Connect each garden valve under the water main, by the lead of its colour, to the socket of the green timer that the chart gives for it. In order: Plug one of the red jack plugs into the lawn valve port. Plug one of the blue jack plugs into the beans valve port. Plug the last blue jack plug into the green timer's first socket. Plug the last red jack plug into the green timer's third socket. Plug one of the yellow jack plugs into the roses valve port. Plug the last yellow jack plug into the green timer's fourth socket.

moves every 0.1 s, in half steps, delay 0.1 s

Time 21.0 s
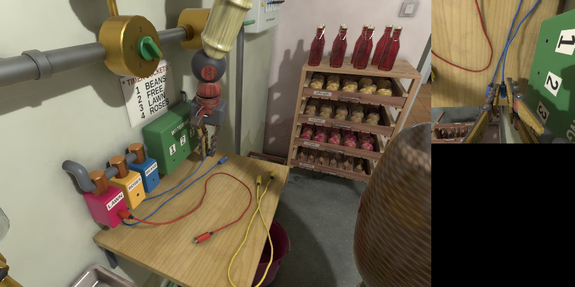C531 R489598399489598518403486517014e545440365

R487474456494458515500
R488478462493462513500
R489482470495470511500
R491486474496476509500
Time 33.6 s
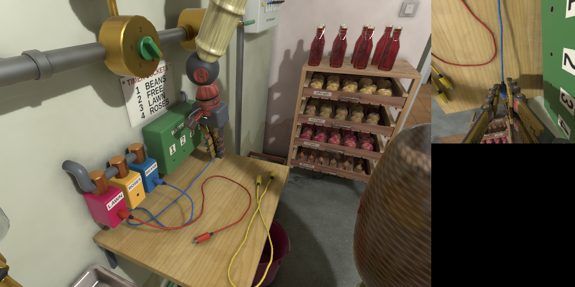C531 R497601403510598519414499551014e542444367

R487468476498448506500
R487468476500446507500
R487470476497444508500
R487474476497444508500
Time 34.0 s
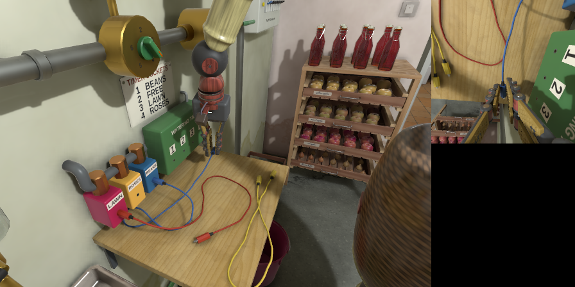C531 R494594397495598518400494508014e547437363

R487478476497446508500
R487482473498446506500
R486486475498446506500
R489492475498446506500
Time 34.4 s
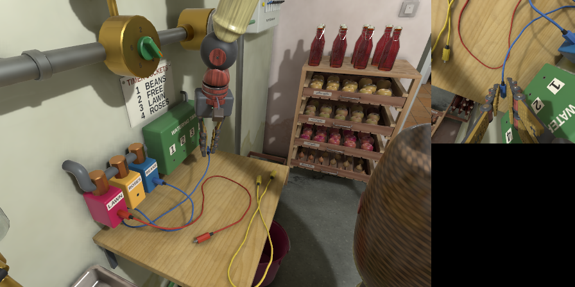C531 R491591392485598514404490473014e550433361

R489494477497450508500
R491498481498456506500
R491500481498458506500
R492502480498458506500
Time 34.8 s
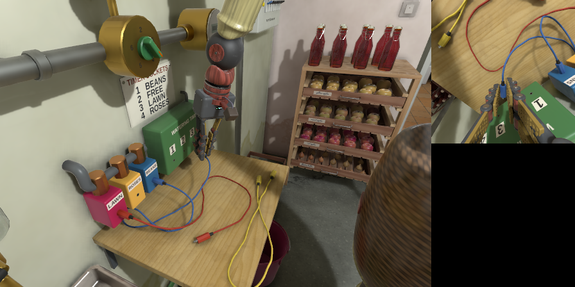C531 R488591387478597506419485443014e551433362

R492502480498456506500
R491504479498454506500e486512512
R487504476500450507500e485514514
R482504484500456507500e482520514
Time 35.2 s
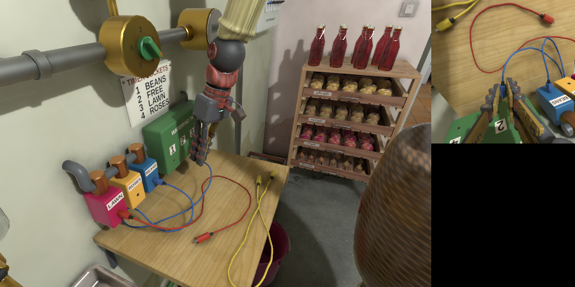C531 R485593382473596497444481419014e550434363

R476506493498464506500e480526515
R469504502498478503500e480526515
R469502509e479526512
R480500510e483520507
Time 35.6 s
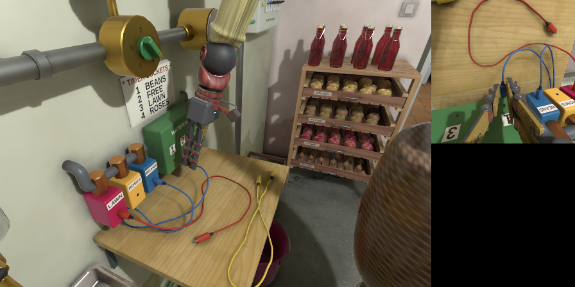C531 R479595382472596490459479411014e547438366

R494496505e489512505
Re493508503
hold
hold
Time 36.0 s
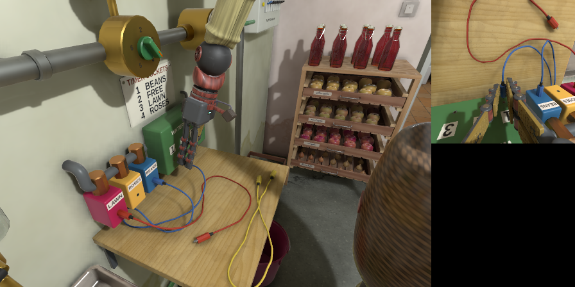C531 R477594383472596491459479411014e547438366

R502498501
R499498502500498500500
R495498504
R494496505499498502500
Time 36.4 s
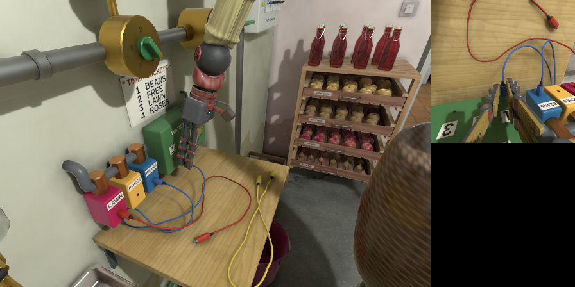C531 R477595383472596491460479411014e546439366

R494496505
R497496505
R498496503
R496494502502500501500
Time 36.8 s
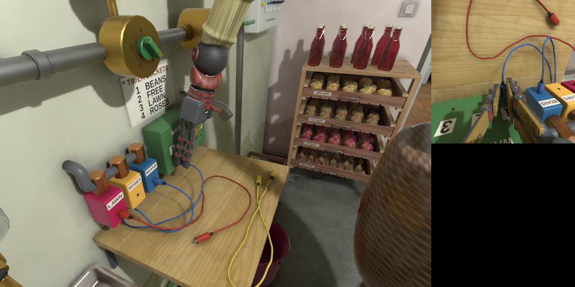C531 R475595384472595490460479411014e546440367

R495494504
R494494505
hold
hold
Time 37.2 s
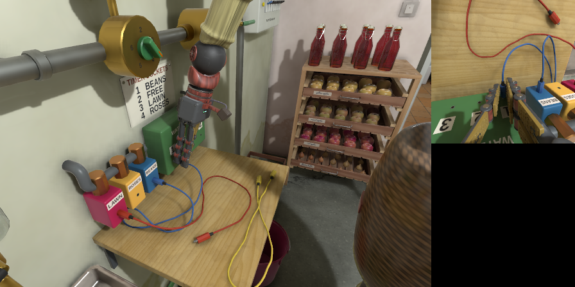C531 R474594384472596490460479411014e545440367

R491494506502500504500
R487492508
R484492508502502504500
R480490510503502507500
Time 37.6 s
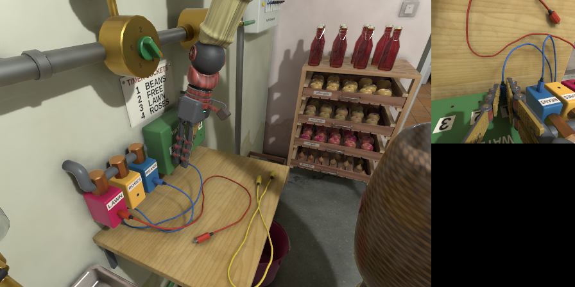C531 R474595384472596490460479411014e545441367

R479490512
R475488514
R471486516504502508500
R471486516
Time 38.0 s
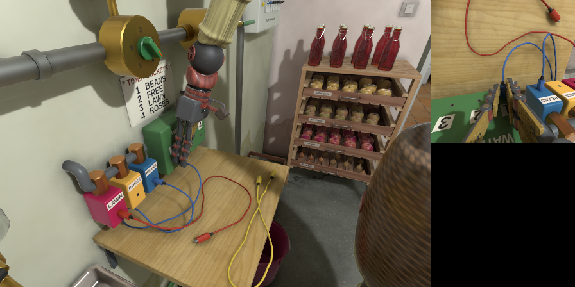C531 R473595385472596490460479411014e544441367

hold
hold
R487490508503500507500
R499496502500500503500
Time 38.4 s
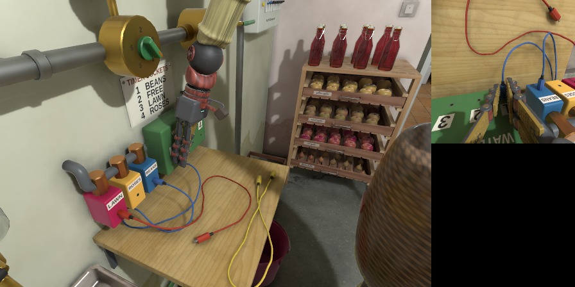C531 R473595385472596490460479411014e544441367

R506498499
R508498499
hold
hold
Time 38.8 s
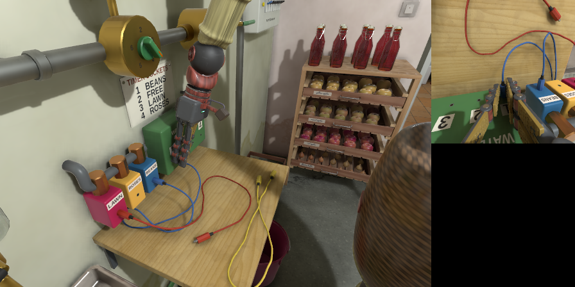C531 R473595385471595490460479411014e545440367

R503496500500500500511
R502496501
hold
hold
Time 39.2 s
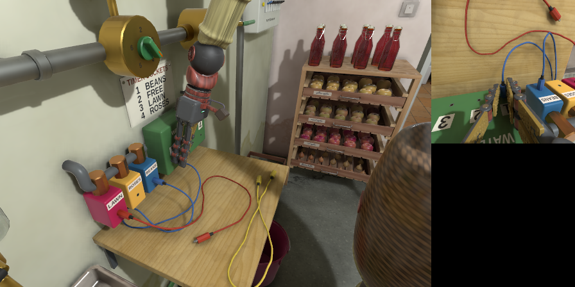C531 R473594385471595490460479411024e545440367

R502498501
hold
hold
hold
R517480497
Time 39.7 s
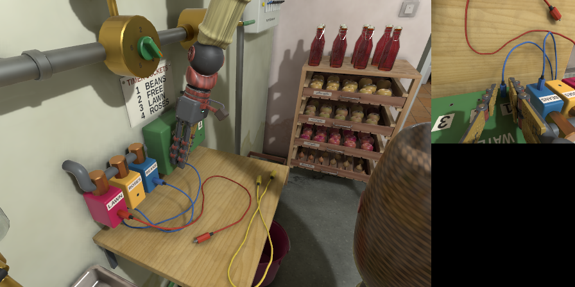C531 R473595385471595490460479411025e545441367

R535466493500500500503
R552462483500498500500
R562474468501494498500
R552492444506476499500
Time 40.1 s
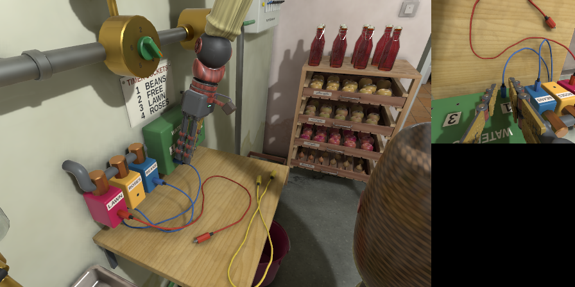C531 R482588381472595490462479410027e552433364

R536510422509458501500
R521518412512448501500
R518520410513446499500
R517520411512444501500
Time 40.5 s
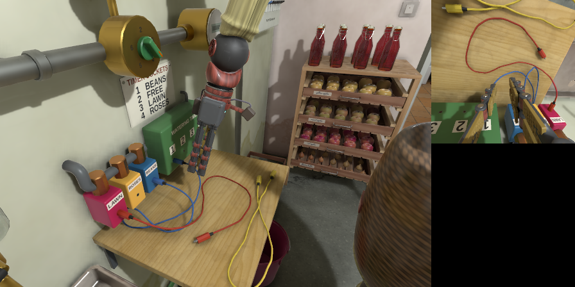C531 R487592364475596489496488401028e550432355

R518520412512444501500
R517518414512444501500
R516518413510446500500
R513528423509454501500
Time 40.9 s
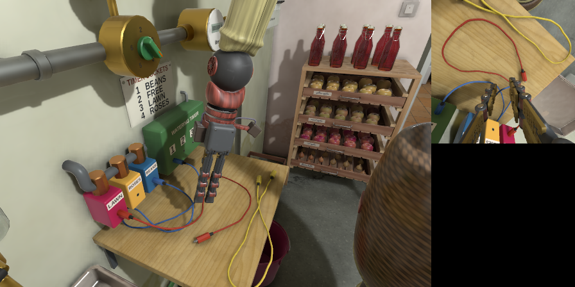C531 R491597345480597488537496407028e547434345

R511536439507464500500
R509540467503478500500
R504536491
R504520501499500502500
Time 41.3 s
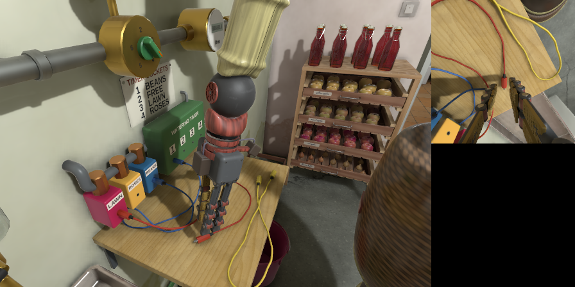C531 R492605336482598488553499415028e543440340

R503502502
R504496501
hold
hold
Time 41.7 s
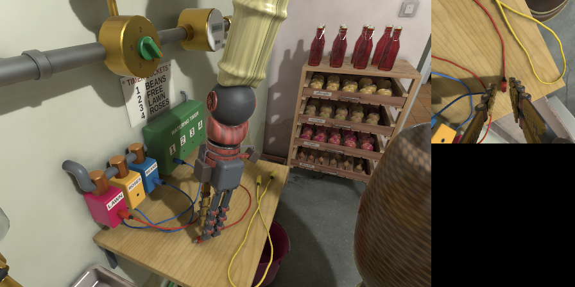C531 R492606336481598488553500415028e543441340

R503508500500506500500
R504518498500510500500
R505522496500508500500
R504520498
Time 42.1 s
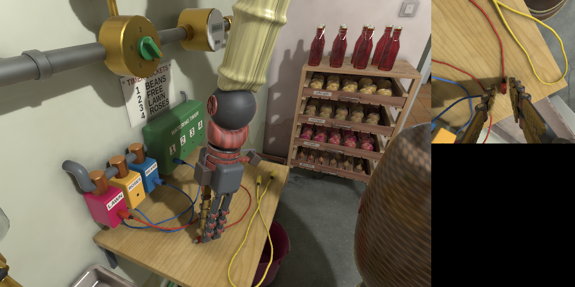C531 R492609336481598489549500413028e542444339

hold
hold
R503502500500500500472
hold
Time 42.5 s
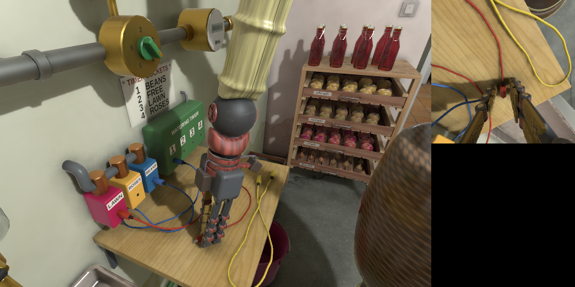C531 R492611336481598489548499412028e541445339

hold
hold
hold
hold
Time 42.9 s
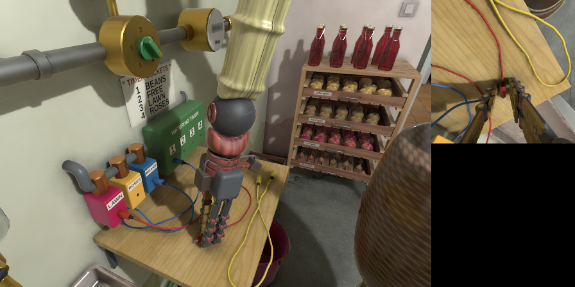C531 R492611335482598489548499412020e541445339

hold
hold
hold
hold
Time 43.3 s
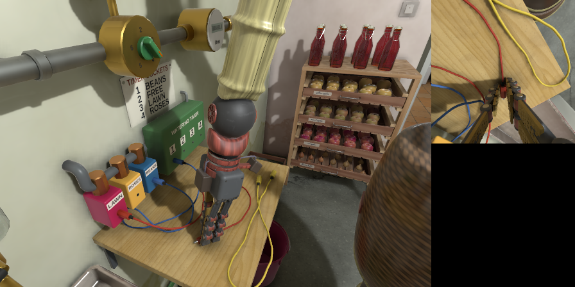C531 R492611335482598489548499412014e541445339

hold
hold
hold
hold
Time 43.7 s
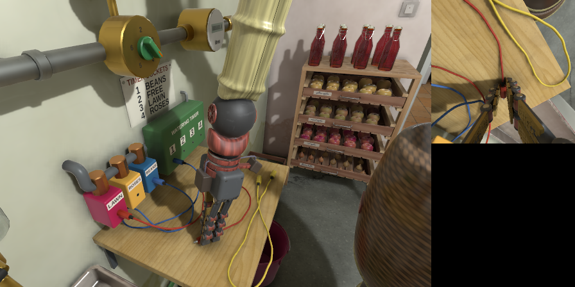C531 R492611335482598489548499412014e541445339

R502478504
R502456511502504501500
R503446530506512502500
R509454546510518500500
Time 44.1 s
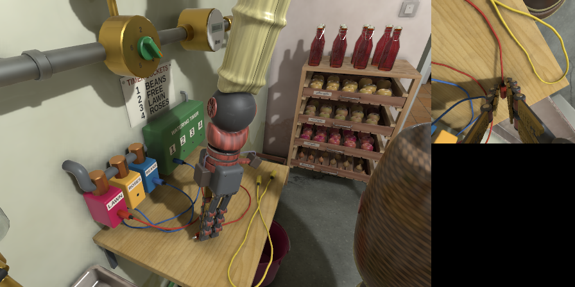C531 R492605337481598490546500411014e544439340

R506466543510516500500
R506482533507512500500
R506490526507510500500
R507490525506510499500
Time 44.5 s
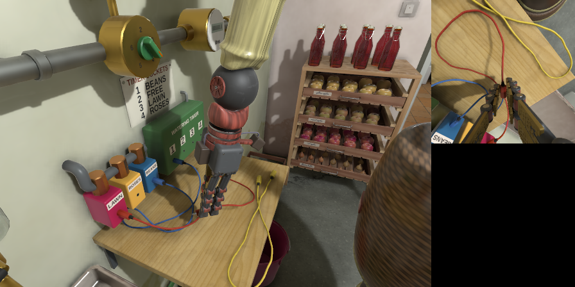C531 R492599346480598498536506407014e544433341

R507488525506510499500
R507488527506512499500
R505488528507512500500
R505488528507510500500
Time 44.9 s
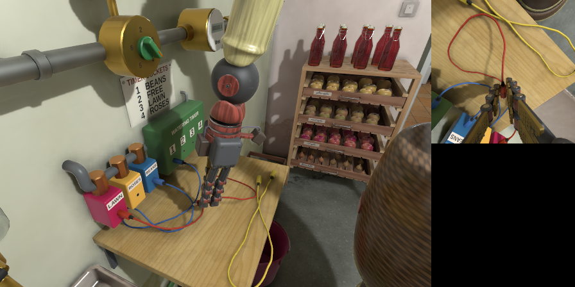C531 R493597351480598504528510404014e545432342

R503484530507510500500
R503480541509516501500
R505480555512522501500
R505480562514524500500
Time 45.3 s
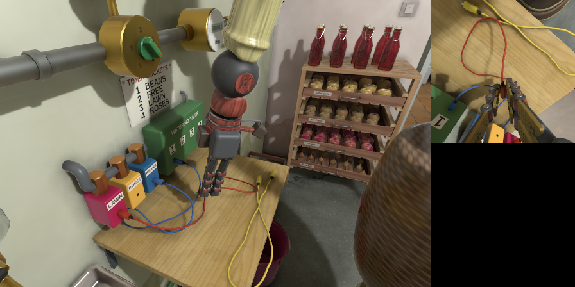C531 R493595359481598511519515403014e548430344

R505480565514526500500
R505484585519534501500
R508490612524544500500
R509500625527548500500
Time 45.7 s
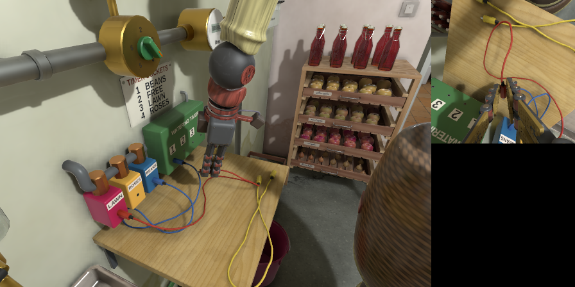C531 R494591379486595529493529404014e548432348

R508508623529548501500
R499510605524540500500
R488508582519530501500
R478506555512518501500
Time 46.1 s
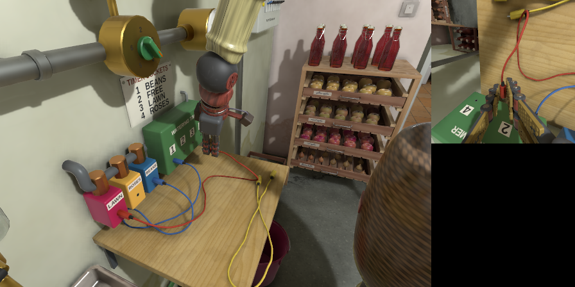C531 R492594402497588547466543416014e542440355

R472504529
R480500510
R493498503
hold
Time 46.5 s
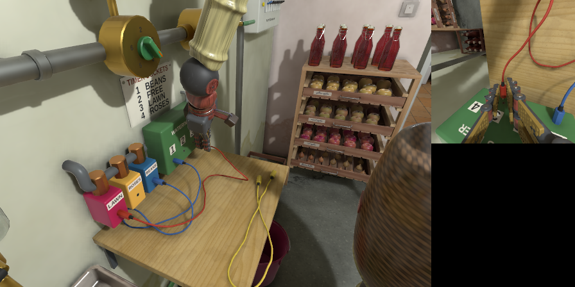C531 R488595405498587549464545418014e539443356

hold
hold
hold
R498496503
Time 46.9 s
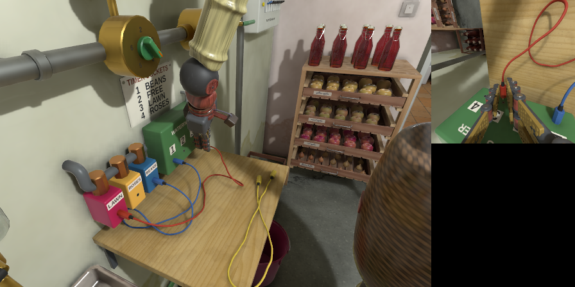C531 R488595405498587549464545418014e539443356

R493496507
R493496507
R497498505
R498496503
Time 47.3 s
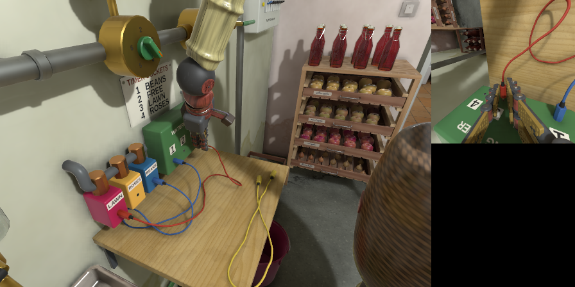C531 R486595407498587549464545418014e539444356

R498496503
R496494502
R494494505502500501500
hold
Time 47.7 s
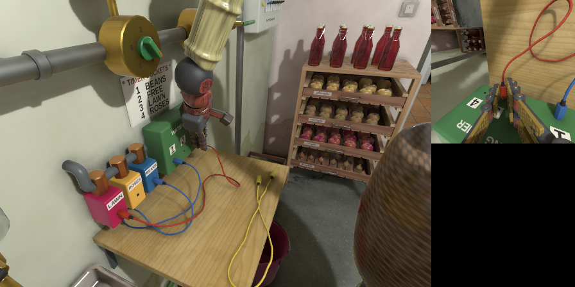C531 R485595407499587549464545419014e538444357

R495494504
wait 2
R492494504
R487492505
R483490507502498504500
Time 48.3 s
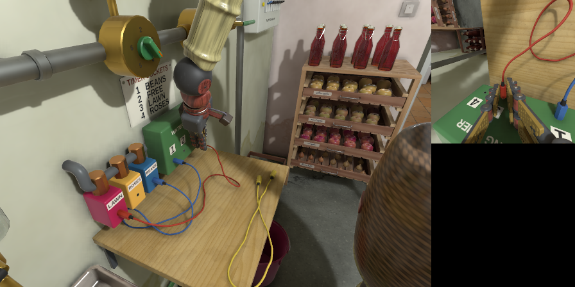C531 R485595407499587549464546419014e538445357

R480490510
R476488513503498507500
R473488513
R470486515503496510500
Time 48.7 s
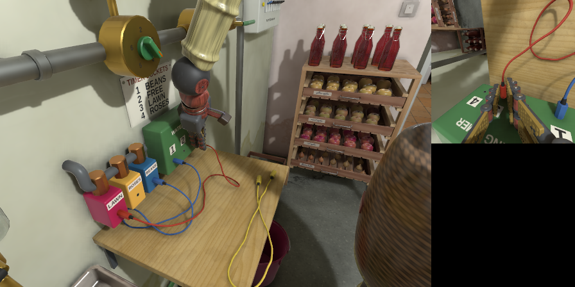C531 R484595407500587549464546419014e537446357

R467486516
R467484516
hold
hold
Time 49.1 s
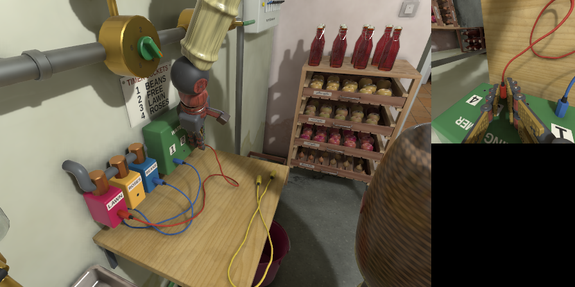C531 R484595408500587549464545418014e537446357

hold
hold
R487492508503498507500
R499496502502500504500
R506498499502500501500
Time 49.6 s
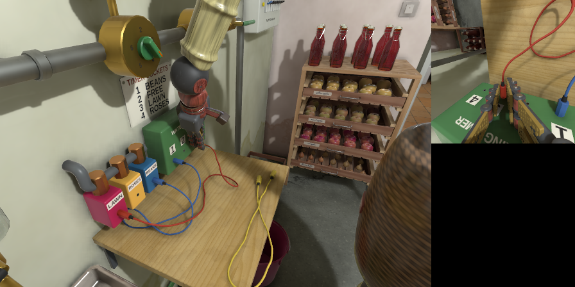C531 R484595408499587549464545419014e537446357

R508498499
hold
hold
R504498501500500500511
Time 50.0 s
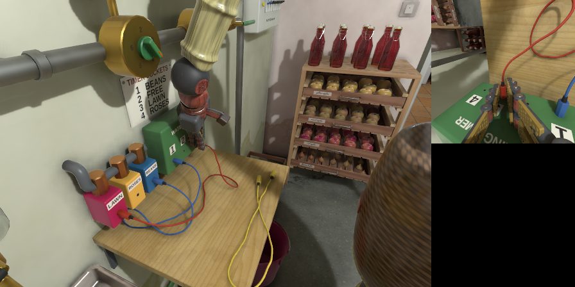C531 R484595408499587550464546419014e538445357

R502498501
hold
hold
R502496501
hold
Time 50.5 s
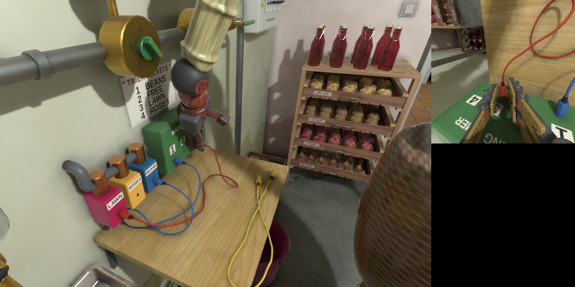C531 R483595408499587549464546419025e538445357

hold
hold
R512482487
R526468474499500502497
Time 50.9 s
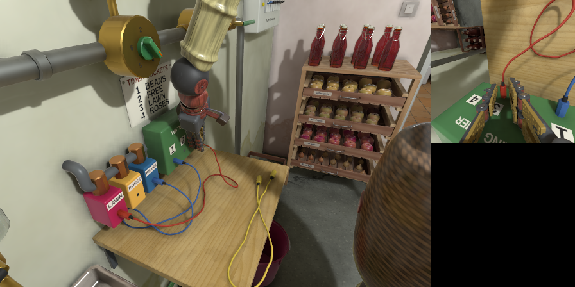C531 R485593406499587549464546419025e538444356

R543466464499502502500
R560476461499506502500
R567490469498524506500
R566502476495542511500
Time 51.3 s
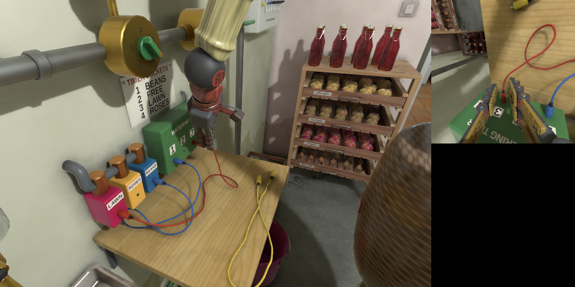C531 R495589399500587549456544421021e545437352

R563510484494550515500
R559510486493554517500
R559510486493556517500
R557508486493554517500
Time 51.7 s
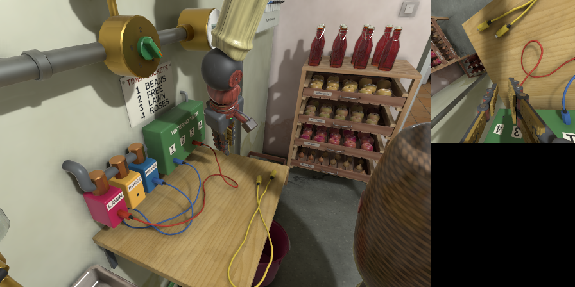C531 R508591396507590543425533443022e547435352

R555510485494554515500
R552510486493554517500
R554510487493554517500
R555508488493554517500
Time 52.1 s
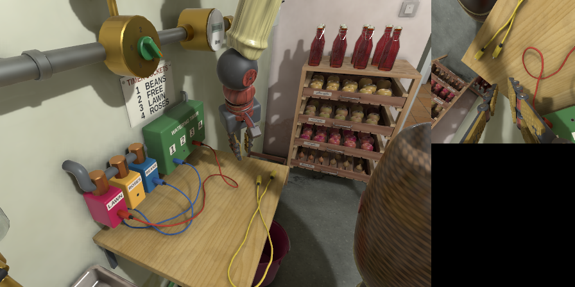C531 R520594392512593534403519482022e551434355

R557510486494554515500
R555510485496554517500e512496518
R555510485494554518500e513494519
R555512485493554517500e516496522
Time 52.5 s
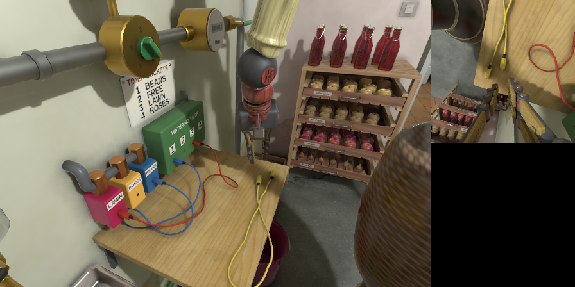C531 R530597389512596527402507517022e555432358

R551520487494546515500e509508521
R543530491496536512500
R526536494498522506500
R510536497499508502500
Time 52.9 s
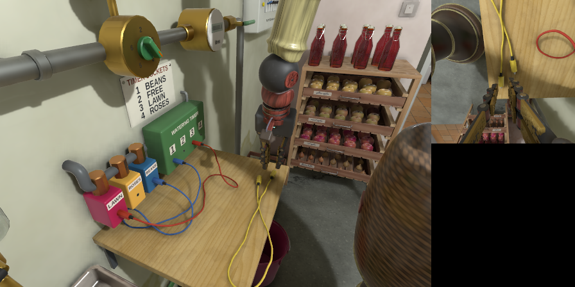C531 R539603387510597521410500543022e556435361

R503522500
R503506500
hold
hold
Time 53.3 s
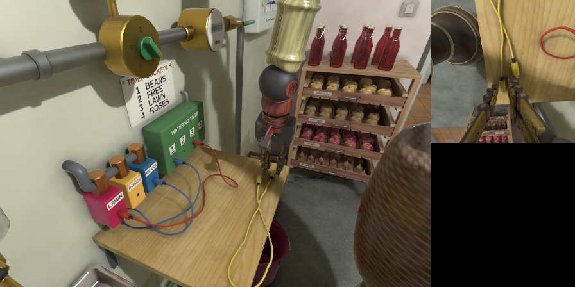C531 R539606387510597520410500543022e555437362

hold
hold
R503510500
R506520499
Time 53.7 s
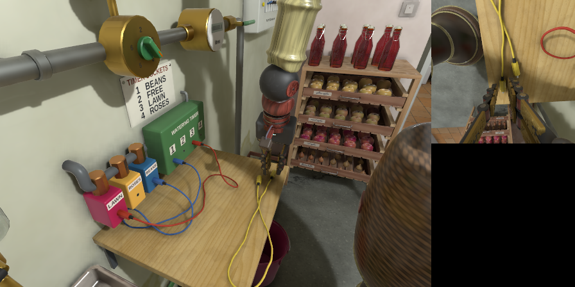C531 R539608387510597520410501543022e554438362

R506522499
R502516501
R503508500
hold
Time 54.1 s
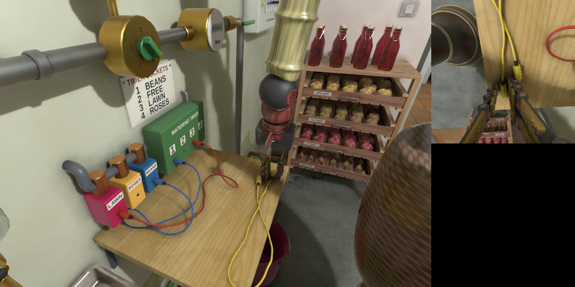C531 R539611387510597520410500543022e553441363

R503500500500500500478
hold
hold
hold
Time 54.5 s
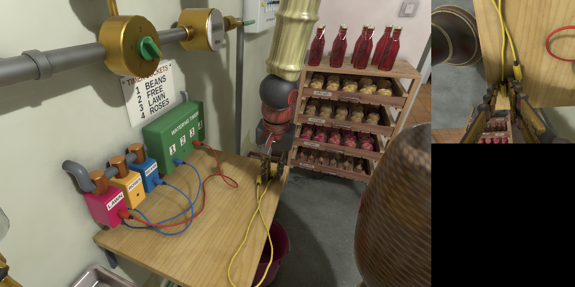C531 R539611387510597520410500543021e553442363

hold
hold
hold
hold
